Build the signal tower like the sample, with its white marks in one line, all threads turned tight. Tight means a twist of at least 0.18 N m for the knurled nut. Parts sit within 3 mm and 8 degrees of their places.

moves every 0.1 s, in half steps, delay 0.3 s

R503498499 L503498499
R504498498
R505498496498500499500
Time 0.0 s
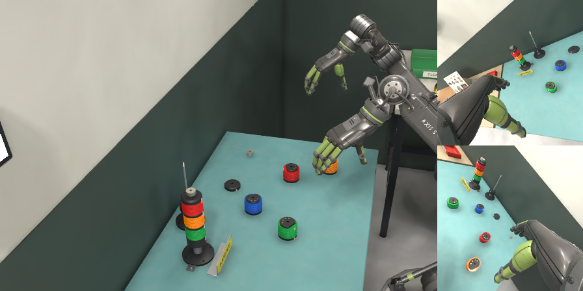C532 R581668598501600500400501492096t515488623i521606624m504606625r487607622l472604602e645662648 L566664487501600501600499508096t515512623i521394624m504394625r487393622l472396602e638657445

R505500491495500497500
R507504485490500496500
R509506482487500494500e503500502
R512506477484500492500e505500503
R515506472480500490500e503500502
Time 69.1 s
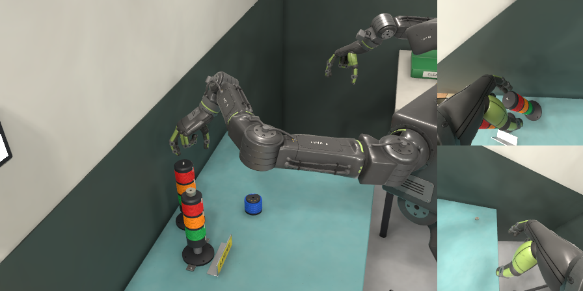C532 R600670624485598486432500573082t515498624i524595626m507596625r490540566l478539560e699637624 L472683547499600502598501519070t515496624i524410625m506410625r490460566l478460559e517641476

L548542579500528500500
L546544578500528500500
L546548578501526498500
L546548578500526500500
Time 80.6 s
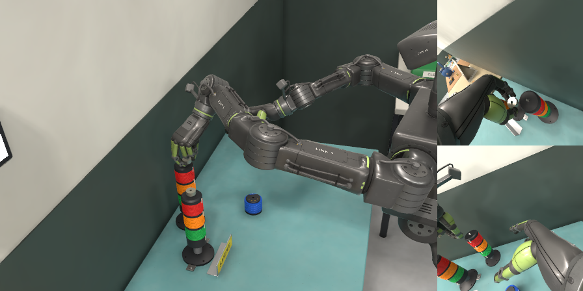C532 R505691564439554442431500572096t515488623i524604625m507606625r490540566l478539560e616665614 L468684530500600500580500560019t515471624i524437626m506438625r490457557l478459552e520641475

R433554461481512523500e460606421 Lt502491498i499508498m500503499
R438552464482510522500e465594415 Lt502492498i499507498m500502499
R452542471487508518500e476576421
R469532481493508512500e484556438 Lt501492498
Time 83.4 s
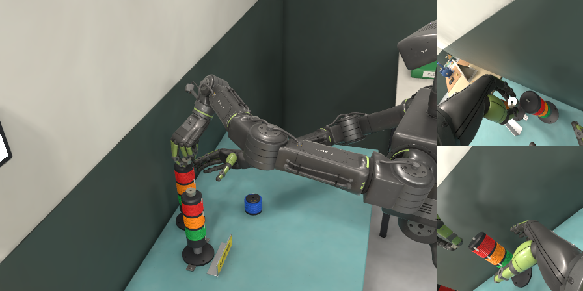C532 R481709549422521441440500580096t515488623i521606624m504606625r488604622l472597606e602701588 L468684530500600500580500560019t515471624i524437626m506438626r490457556l478458551e520641475

R461522476i500497500m500495500r500495500 Lr500501502
R452522468t500505501i500498500m500499500r500495500 Lt501493499r500501502
R450516462t499501500i500500499m500499500r500499500e454486434 Lt502491498i499506499m500502500
R458508465t500504500i500499500m500499500r500498500e455474444 Lt502488497i499508498m500503499r499499499l500500499
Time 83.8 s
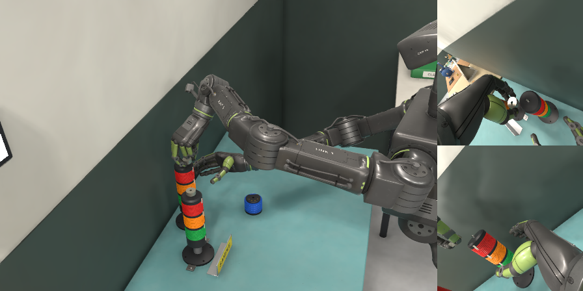C532 R475712546422521441439500580085t516497624i521596626m504598625r488599622l473595607e598702581 L468683530500600500580500560019t514472624i524437626m506438625r490458557l478459553e520641475

R467500473t500498499i500501500r500499500e467478451 Lt502489497
R480498483e478486460 Lt501491498i499507498r500499498l500499498
R494498491e488492478 Lt501493498m500502500
R501496498t500499500e495496492
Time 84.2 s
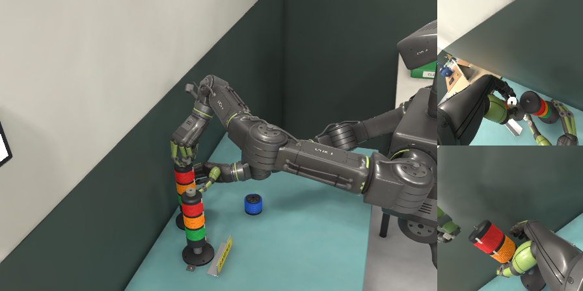C532 R466715539422521441439500579080t515501625i521595625m504596625r488597622l473595607e591699571 L467684530500600500580500560018t515471624i524437626m506438625r490458558l478459553e520641475

Lt501494498i499506498m501501500l501500501
Lr500500501
Ll501501502
Rt500504500i500498500m500498500r500498500l500498501 Lt502491498i498506498m500502499l500501501
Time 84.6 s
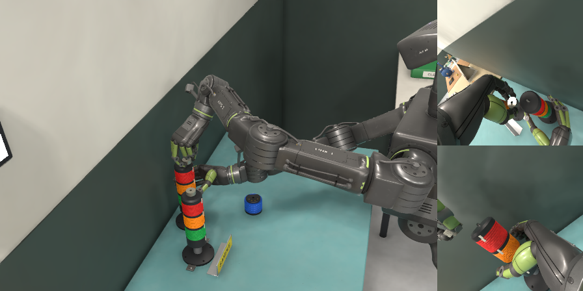C532 R464715538422521441440500580082t515498624i521596625m504596625r488596622l473595607e589698566 L468684530500600500580500560019t515471624i524437626m506438626r490457556l478458551e520641475

Rt500506500i500495500m500495500r500495500l500495502 Lt502489498i498507498m499503499
Rt500506500m500495500r500495500 Lt502488497r499500499l500499499
Rt500506500i500495500m500495500r500495500l500496502 Lt502488497i499508498m500503499
Rt500506500i500495500m500495500r500495500l500495501
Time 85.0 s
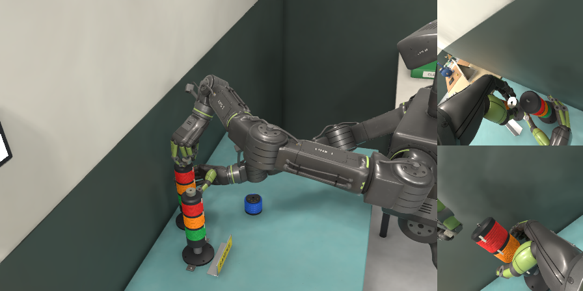C532 R464715537422521441440500580080t515500624i521595625m504595625r488595622l473594607e589698566 L467684530500600500580500560019t515472624i524437626m507438625r490457558l479459553e520641475

Rt500506500i500495500m500495500r500495500l500495500 Lt502490498r500499499l500500499
Rt500505500i500495500m500495500r500495500l499498500 Lt502491498i498508498m500502499
Rt500505500i500495500m500495500r500495500l499501499 Lt502492498i498507498
Rt500505500i500495500m500495500r500495500l499503498 Lt502492498m500501499
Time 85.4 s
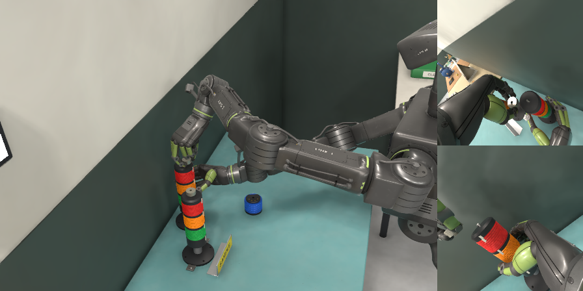C532 R464715537422521441440500580066t515507624i521588625m504588625r488588622l473586610e589698566 L467684530500600500580500560018t515471624i524437626m506438625r490457557l478458552e520641475

Ri500495500m500495500r500495500l499504498 Lt501493499i499506498m500501500r500501500l501500501
Rt500499500i500495500m500495500r500495500l499504498 Lr500501501
Ri500495500m499500500r500495500l499508498 Lt501492498
Rt500510500m500498500r500495500 Lt501493498
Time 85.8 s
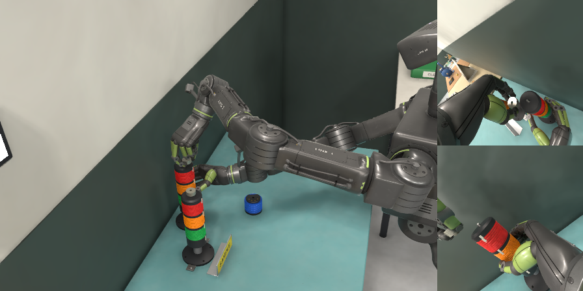C532 R464715537422521441440500580055t515512624i521582625m504582625r488582622l473582611e589698566 L467684530500600500580500560019t515472624i524437626m506438625r490457556l478458551e520641475

Rt501527496i500490499m500495499r500497500l499506498 Lt501494498r500500501l500501501
Rt503541490i500483497m500490498r500496499l500501500
Rt503541488i500481496m500489497r500494499 Lt501493498
Rt503541487i499478495m500487497l500498501 Lt501490498i499507498m500502499
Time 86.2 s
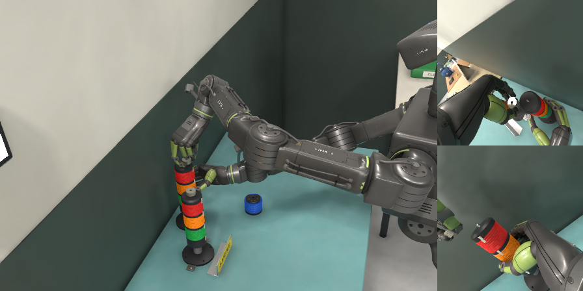C532 R464715538422521441440500580053t515512624i521579625m504580625r488578622l472589609e589698566 L467684530500600500580500560019t515472624i524437626m506438626r490457557l479458552e520641475

Rr500494499 Lt501488498m500503499r500500499l500499499
Rl500499500 Lt502488497
Rl500501500 Lt502489498i499508498r500499498
Lt502491498i499507498m500502499
Lt501493498i499506498
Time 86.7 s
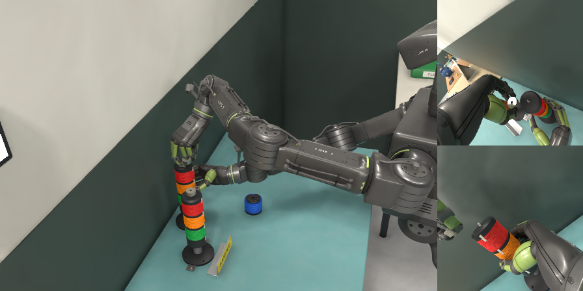C532 R464715537422521441440500580049t516515624i521579625m504580625r487579622l472588610e589698566 L467684530500600500580500560019t515471624i524437626m506438625r490458558l478459553e520641475

R503496502 Lt501494498m500501499r500501500l501500500
Lt501495499i499505499r500501502l501501501
Lt501494499l501501502
Lt502490497i498507498m500502499
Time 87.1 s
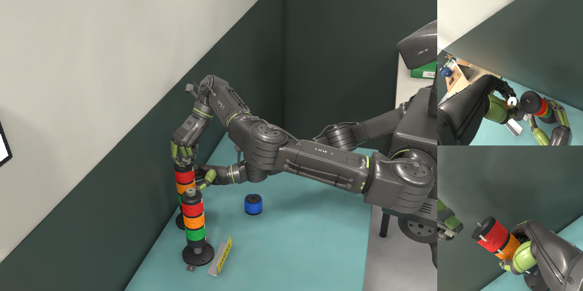C532 R464715537422521441440499580049t516515624i520579625m503580625r487579621l472587610e589698566 L467684530500600500580500560019t515471625i524437626m506438625r490457556l478458552e520641475

Lr500500499l500499500
L502498504t502491498l500499499
L496498514t501491498l500499498
L489500526t502487497i499509497m500504499r500499499
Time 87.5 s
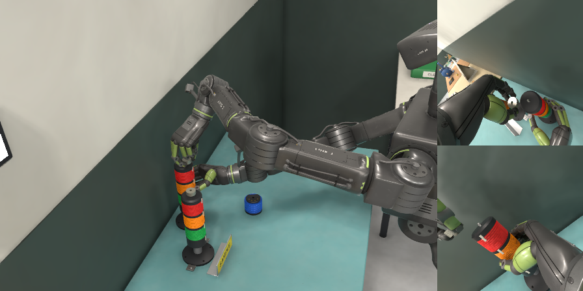C532 R464715538422521441440500580049t516515624i520579625m503580625r487579621l472588610e589698566 L467684530500600500580500560019t515472624i524437626m506438625r490458558l479459553e520641475

L487506532
L489510529
L495510516t502488497m500503499
Rt501540487r501494499 L500508504t501489497i498508498r499500499
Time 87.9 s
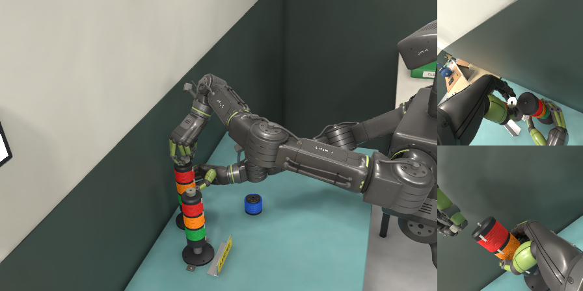C532 R464715538422521441440500580049t516515624i520579625m503580625r487579621l472588610e589698566 L466684533500600500580499560019t515471624i524437626m506438625r490458557l478458552e522641479

L503508499t501490497i498507498m500502499
L504506498t501490498
Lt502491498
Lt502490498
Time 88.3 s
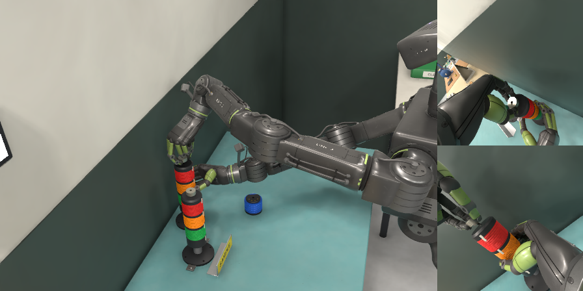C532 R464715538422521441440500580049t516515624i520579625m503580625r487579621l472588610e589698566 L464687537500600500580500560018t515471624i524437626m506438625r490457556l478458551e523643485

Lm500501500
hold
L503498499500506500500
L503498499500522500500t502490498
L503498499499544502500t501491498
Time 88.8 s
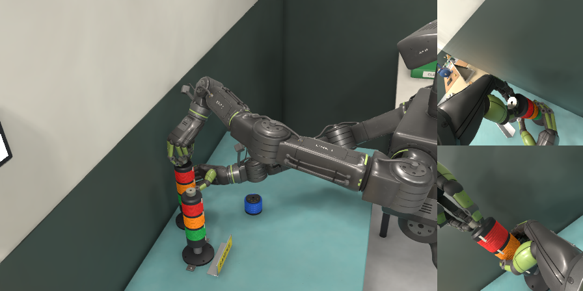C532 R464715538422521441440500580049t515515624i520579625m503580625r487579621l472588610e589697566 L464688537500600500580500560019t515472624i524437626m506438625r489457556l478458551e523644485

L503498499500572500500
L504498498500590500500i499506499e474498409
L504500498500596500500
L506500499500596500500i499506498r500500501
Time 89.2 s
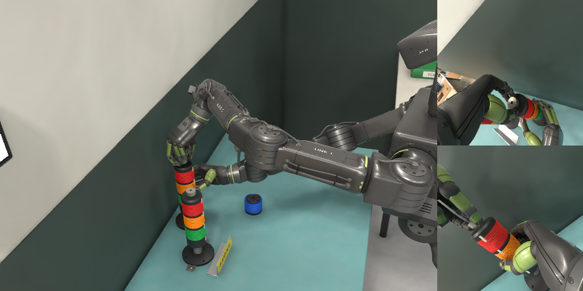C532 R464715538422521441440500580049t515515624i520579625m503580625r487579621l472588610e588697566 L464688537500600500592500539019t516472625i524437626m506438625r489457556l478458551e521644478

L504500500500596500500t499493498
L503500499498596499500t499494499m500501500l501501501e496524450
L503500499498594499500r500501501
L503500499500590500500t499492498i499509498m500502499
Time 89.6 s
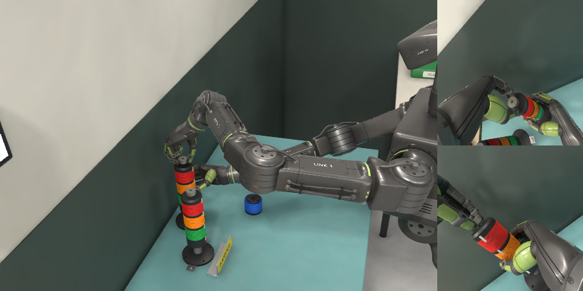C532 R464715538422521441440500580049t515515624i520578625m503580625r488579621l472588610e589698566 L464688537500600500595500469019t516471624i524436626m506438625r489457556l478458551e516645459

L503500499500588500500i499508498m500503499
L503500499501588498500t499493498i499507498m500502499r500499499l500499500
L503500499501576498500t499495498
L504500500500558500500r500499500
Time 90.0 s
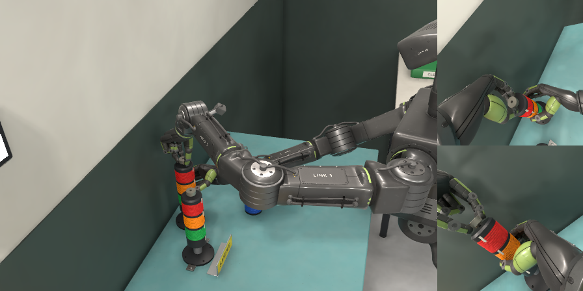C532 R464715537422521441440500580049t515514624i520578625m503580625r488579621l472588610e589698566 L463687537499600500547500412019t516470624i524436626m506437626r490458558l479459552e515651452

L503500499498548499500t500494498i499508498r500500501l501500501
L503500499498546499500t500491498i499509498m500504499l501500500
L506500499498534499500t501487497i498511497m500506498r500500499
L506498499500516500500t501486497l500500499
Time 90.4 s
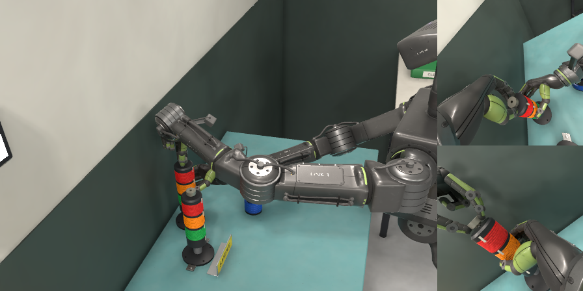C532 R464715537422521441440500580049t515514624i520578625m503580625r488579621l472588610e589697566 L463687537499600501506501400019t515471624i524436626m506437625r490457557l478458552e516653460

Lt501487497
Lt501489497i498509497m500504498r500500499
Lt500492498i499508498m500503499
L506500499t500496499i499504499m500501500
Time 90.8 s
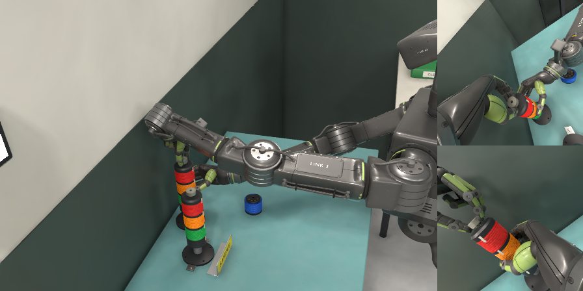C532 R464715538422521441440500580049t515514624i520578625m503580625r488579621l472588610e589698566 L463687537500600501485501401018t515470624i524436626m506438625r490457557l478458552e518651473

Lt500501500i501500500m500501500
Lt500502500i500498500m500498500
Lt500504500i500496500m500496500
Lt500508500i499492499m500491499r500501502l500500501
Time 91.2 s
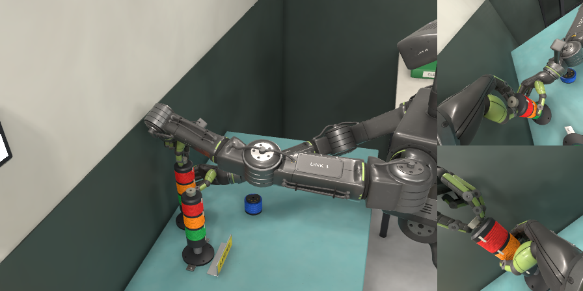C532 R464715538422521441440500580049t515514624i520578625m503580625r488579621l472588610e589697566 L463687537500600501485501401019t515470624i524435626m506437626r490457556l478459551e518651473

Rt503541487 Lt500506500m500492499r500501504l501503503
Li499496499l501502505
Li499500500m500499500r500503504l500501503
Li500502500r500501505l500500502
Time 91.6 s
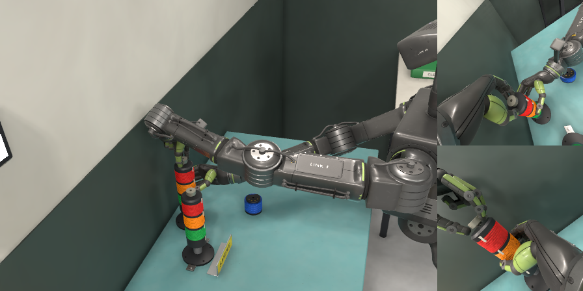C532 R464715538422521441440500580049t515514624i520578625m503580625r488579621l472588610e589697566 L463688536500600501486501401031t515476624i524429626m506431625r490458557l478459552e518651472

Lr500501505l500500502
Lm500501500
hold
Lr500500501l501500502
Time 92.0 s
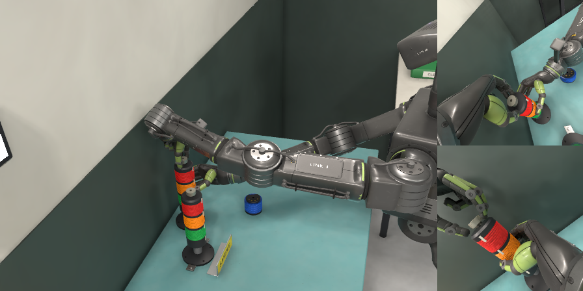C532 R464715538422521441440500580049t515514624i520578625m503580625r488579621l472588610e589697566 L463688537500600501486501401035t515478624i523428625m506428625r490460563l478461556e518651472

hold
L507498500
L512498500l500500501
hold
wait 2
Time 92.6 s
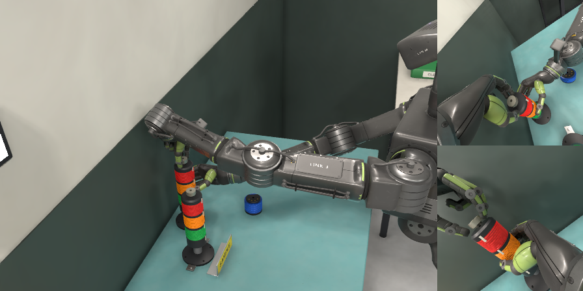C532 R464715538422521441440500580049t515514624i520578625m503580625r488579621l472588610e589697566 L463688537500600501486501401034t515478624i524428625m506429625r490460566l479461559e518651472

L504496500499484502500
L503496502499466502500
L504496500500444500500
L506496501500428500500
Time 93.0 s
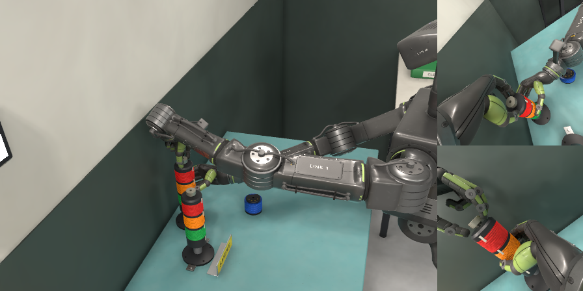C532 R464715538422521441440500580049t515514624i520578625m503580625r488579621l472588610e589697566 L464688537500600501486501401034t515478624i524428625m506429625r490460566l479461559e518652471

L505496503502418501500
L504496505503414499500
L504496505503410499500
L504496505502406501500
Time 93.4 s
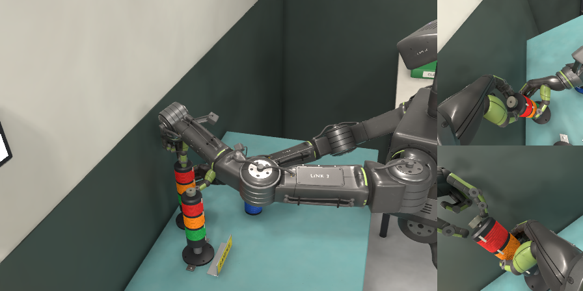C532 R464715538422521441440500580049t515514624i520578625m503580625r488579621l472588610e589697566 L464688537500600499524499403034t515478624i524428625m506429625r490460566l479461559e515654457

L504496505500406500500e504472535
L502494504500404500500
L502494504502402501500
L503498502502400501500
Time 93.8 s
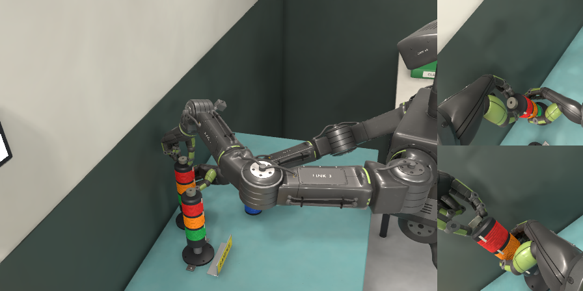C532 R464715538422521441440500580049t515514624i520578625m503580625r488579621l472588610e589697566 L464688537500600500579500439034t515478624i524428625m506429625r490460566l479461559e516650453

L502498501500402500500e524488602
L503496502501406498500
L504496500500416500500
L506500499498450499500
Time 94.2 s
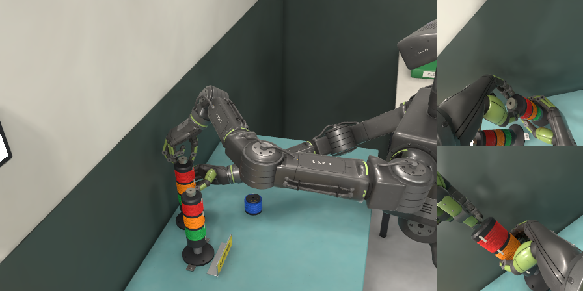C532 R464715538422521441440500580049t515514624i520578625m503580625r488579621l472588610e589697566 L464687538500600500600500507034t515478624i524428625m506429625r490460566l479461559e517646467

L506500499
hold
hold
hold
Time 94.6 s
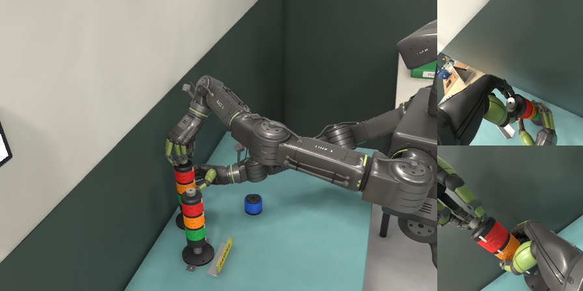C532 R464715538422521441440500580049t515514624i520578625m503580625r488579621l472588610e589697566 L464687538500600500580500559034t515478624i524428625m506429625r490460566l479461559e524645486

hold
L503498502
L502498501
hold
